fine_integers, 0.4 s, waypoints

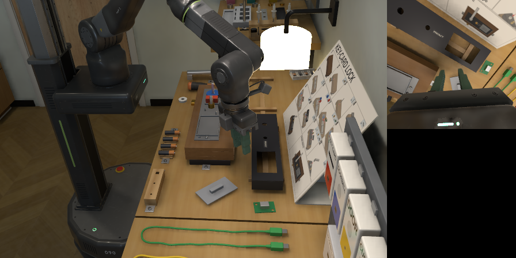R 564 -436 97, 11 2 -99, 58 -82 5, 32. Camera 584 -1263 721, -14 81 -56, 99 12 -8
56431,-43641,9686,29718,9498,1678,3212

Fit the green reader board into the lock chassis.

61953,-56777,5197,31342,1757,2702,3212
